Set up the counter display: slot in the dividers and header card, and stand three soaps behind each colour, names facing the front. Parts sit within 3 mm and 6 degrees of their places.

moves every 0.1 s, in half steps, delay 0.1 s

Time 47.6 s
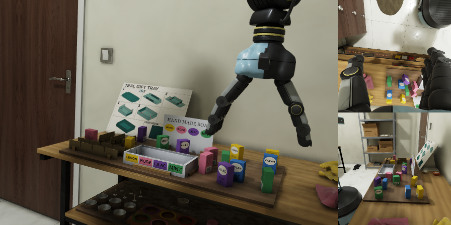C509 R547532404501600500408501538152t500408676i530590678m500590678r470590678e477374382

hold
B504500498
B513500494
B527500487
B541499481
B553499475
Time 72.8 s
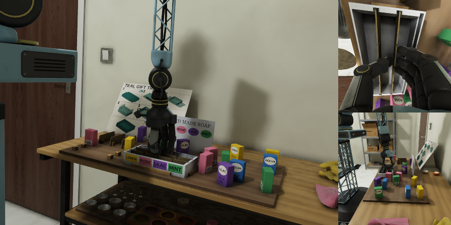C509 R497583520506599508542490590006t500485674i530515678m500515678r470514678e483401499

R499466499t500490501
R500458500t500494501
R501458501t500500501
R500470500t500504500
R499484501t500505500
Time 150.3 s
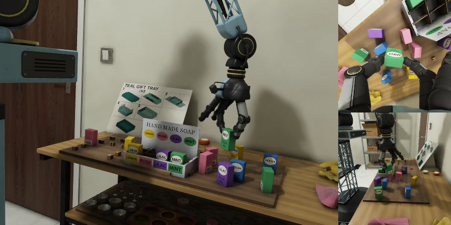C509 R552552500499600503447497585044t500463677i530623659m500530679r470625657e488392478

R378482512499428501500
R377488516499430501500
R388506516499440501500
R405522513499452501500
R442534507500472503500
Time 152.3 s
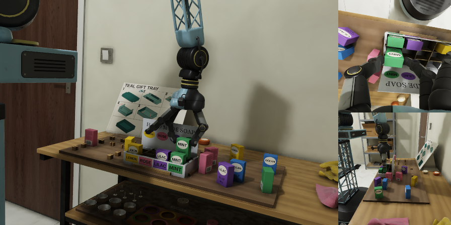C509 R517565505498600501407498536044t500463677i530623659m500530679r470625657e483388480

R500536500e517528520
R499536499
R500530500
R500524500
R500516500
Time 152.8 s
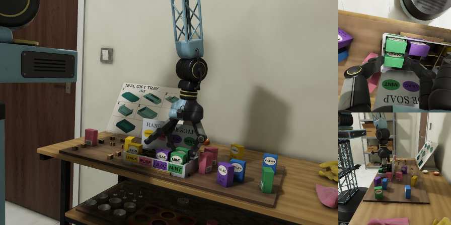C509 R517574505498600501407498536044t500463677i530623659m500530679r470625657e488395484

hold
R499504501
hold
R500500500
R500500500
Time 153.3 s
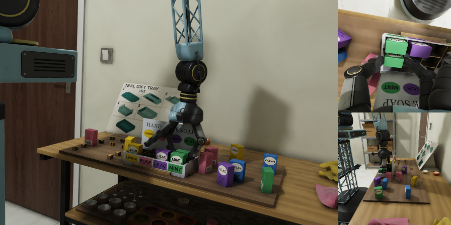C509 R517576505498600501407498536044t500463677i530623659m500530679r470625657e489397485

Rt500500499i500501499m500498499
Rt500501500i500501500m500499500
R500498500t500499500m500501500
hold
R500490500t500499500i500501499m500501500
R500478500t500498500m500501500
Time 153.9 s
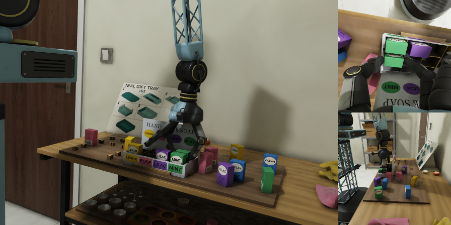C509 R517575505498600501407498535047t500461677i530622659m500532679r470625657e489397485

R501452501500502500500t500495500m500505500
R501424501496506501500t500493499i500502498m500509499
R509398508492514503500t500493499i500503497m500510499
R518384515486522509500t500497499m500506499
R538388529483530511500i500504496e442460522
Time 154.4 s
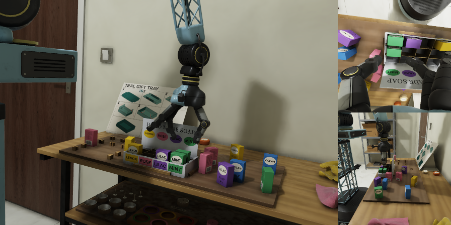C509 R518559505497600498409498541063t500455676i530621660m500541679r470625657e480387482

R564406546482532513500t500502500i500505496
R585446562482532513500
R597492567482530513500
R592536563483530514500i500501499e577604548
R575566552485528513500e584616538
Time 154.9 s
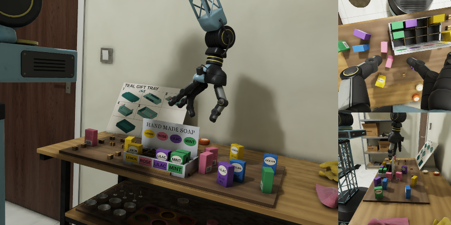C509 R535544518484598486423497564063t500456676i530625657m500542678r470625657e477388490

R557584536487526513500e575618535
R537594525490522510500
R521598515493516507500
R509582506497510503500
R501556499
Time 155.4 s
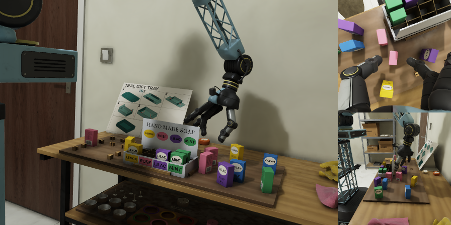C509 R546565525472594481437497578062t500456676i530625657m500542678r470625657e494416500

R500526500
hold
R500502500
hold
hold
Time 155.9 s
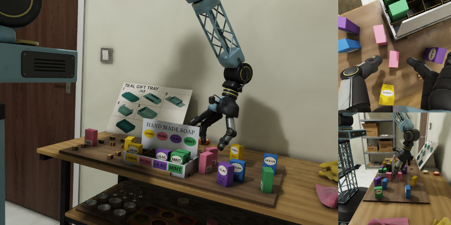C509 R546570525472594481438497578062t500456676i530625657m500542678r470625657e496421501

R500512500t500503500m500497500
R501526499500502500500t500507500m500493500
R501536499t500510500m500490500
R501534499500502500500t500503500m500498500
R500522500t500505499i500498502m500493498r500498502
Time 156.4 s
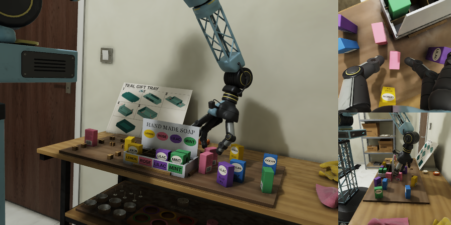C509 R546575525471594482439497579049t500463676i530625657m500535678r470625657e497424501

Rt500502500i500499500m500498500r500500501
Rt500505500m500495500
Rt500501500m500501500
Rt500506499i500502498m500492498r500498501
Rt500502500i500505496m500499500r500501499
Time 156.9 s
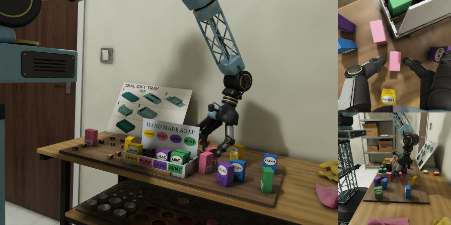C509 R546577525472594482439497579042t500466676i530619662m500531678r470624658e498426501

Rt500507500m500496501
Rm500496501
Rm500496501
Rt500502500m500496501
Rm500496501
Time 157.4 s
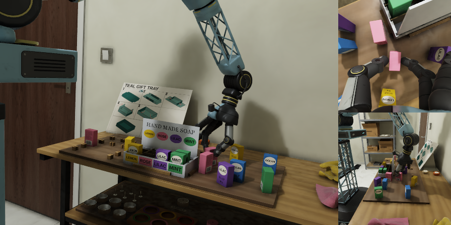C509 R546577525472594482439497579029t500473676i530623659m500525678r470623659e498426501

Rm500495500
Rm500494499
Rm500494499
Rm500494499
Rt500501501
hold
Rt500503500
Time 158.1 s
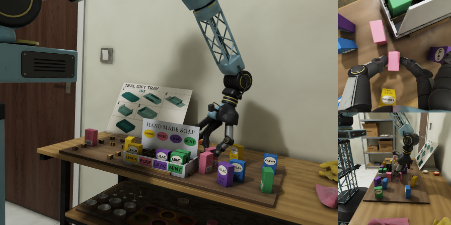C509 R546577525472594482439497579025t500472676i530623659m500520679r470623659e498426501

Rt500504499
R500498500
R500486500
R500466500
R500432500500496500500
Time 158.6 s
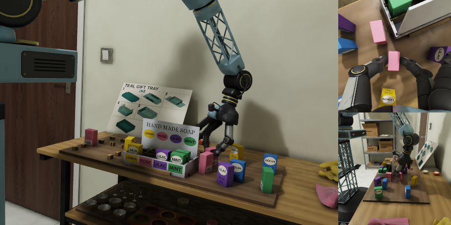C509 R546576525471594482439497579024t500472677i530623659m500520679r470623659e498426501

R497404500500488500500
R493386501500464500500
R489380500500442500500e446414498
R479378499499428501500
R470382496499426501500
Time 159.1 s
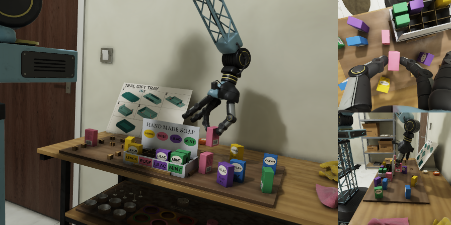C509 R545554525477594477423497564024t500472677i530623658m500520679r470623659e490409498

R453392490499424501500
R435408483497424500500
R411446477497424500500
R394482474497424500500
R387514470499424501500
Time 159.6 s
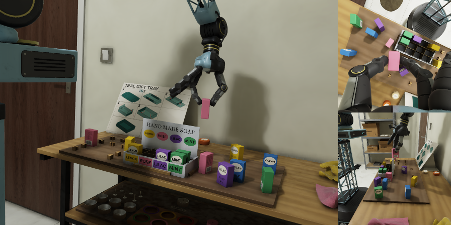C509 R533530522496594467400497504024t500472677i530623658m500520679r470623658e471385493

R385526471499424501500
R385532468500424500500
R387534470500424500500
R392540470500426500500
R402548471499430501500
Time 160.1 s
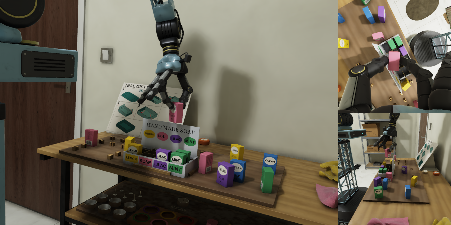C509 R505536514518594471420498441024t500472677i530623658m500520679r470623658e454372490

R423554478499446501500
R448558485500462500500
R465558490500474500500
R479552493500484500500e471536572
R490540496
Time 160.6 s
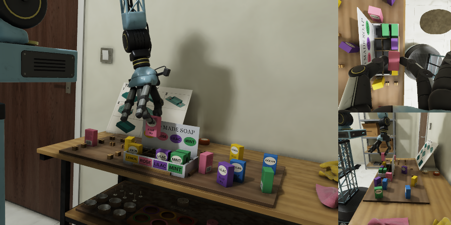C509 R487550510528594482453497412024t500473677i530623658m500520679r470623658e444374502

R499524499
R500510500500500500500
hold
hold
hold
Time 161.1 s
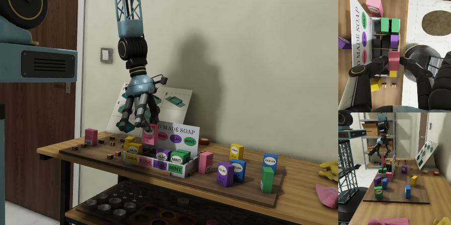C509 R486556509529594483456497410024t500473677i530623658m500520679r470623658e441378511

R500506497
R500512494499500501500
R499522496
R500526500
R500532500
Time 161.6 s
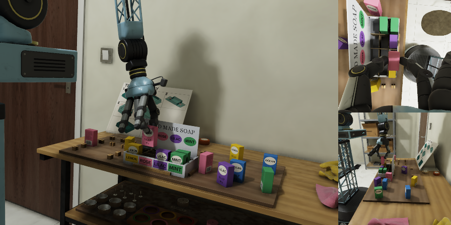C509 R486558509528594482455496411024t500473677i530623658m500520679r470623658e441380513

R499534501
R500538500501500499500
R501538501e448554572
R499534501e492540540
R500530500e541520501
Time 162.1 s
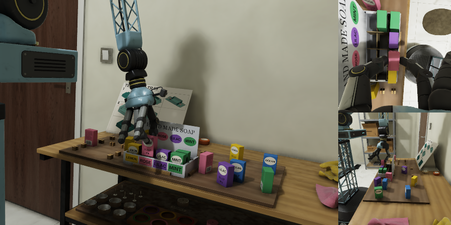C509 R486568509528594482455497411024t500473677i530623658m500520679r470623658e434393529

R503530497
R500530500
R497526503
R500520500
R500512500
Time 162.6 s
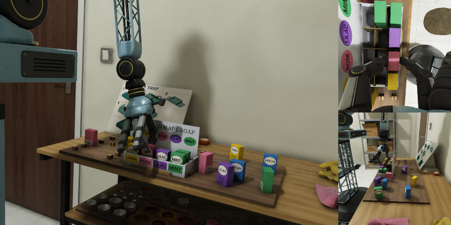C509 R486575509529594482455496411024t500473677i530623658m500520679r470623658e444396528

hold
R500500500
hold
hold
Rt500501499i500501499m500497499
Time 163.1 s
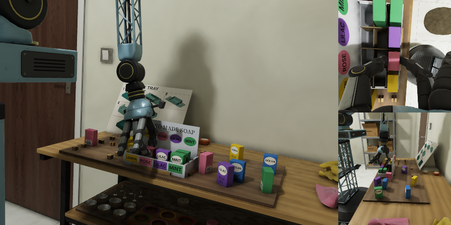C509 R486576509529594482455497411024t500473677i530623658m500520679r470623658e447398527

Rt500501500m500499500r500501500
R500498500t500499500i500501500m500501500
R500496500
R500484500t500499500m500501500
R500472500t500499500i500501499m500501500
R500464500500502500500t500497500m500503500e446476503
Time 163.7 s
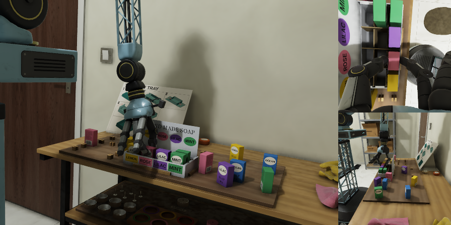C509 R486575509528594482455497411027t500471677i530622659m500522680r470623658e446397527

R500466500t500494499m500507499e462474493
R503466500501504501500t500492499i500503498m500510499e491468475
R503466497500504503500t500490499i500503497m500512499r500501499e518462456
R501466499500506503500t500489500m500512499e528460446
R501466501500508503500t500489500m500511499e535462439
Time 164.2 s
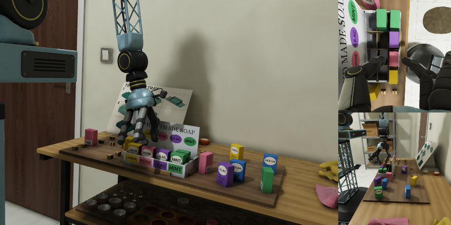C509 R486566509528595482453497412044t500464676i530623659m500531679r470624658e440389523

R506462503501514504500t500493500i500501499m500507500e546460428
R511458503503518506500t500497500e549460422
R513458501504522507500t500501500e543464425
R511460503504522507500t500501500e532468430
R511458506503522506500e522470438
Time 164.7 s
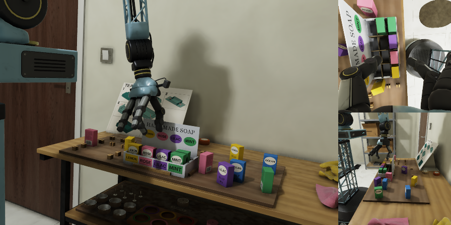C509 R488557509522596481443497418064t500455676i530624657m500542678r470624657e449379506

R518460507504524507500e522474440
R531462511507530507500e534480438
R544464515509534508500e542488437
R548464517509536508500e542492440
R560470522510540510500
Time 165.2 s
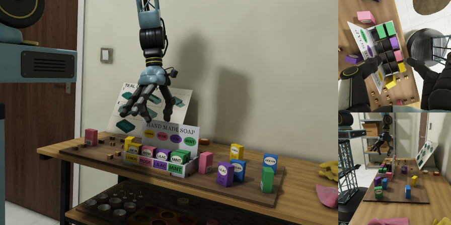C509 R494547512513597481425497433063t500455676i530625657m500542678r470625657e456373491

R585488531514554508500
R612506540518566510500
R623518543521572507500
R625520542523574506500
R622522542524574501500
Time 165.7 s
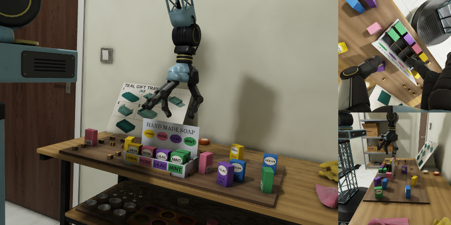C509 R516544520498600491403496475063t500455676i530625657m500542678r470625657e472379481

R623522543524574498500
R621524543523572494500
R621522543523572491500
R618522543521574487500e528544522
R618528543520574486500e521546538
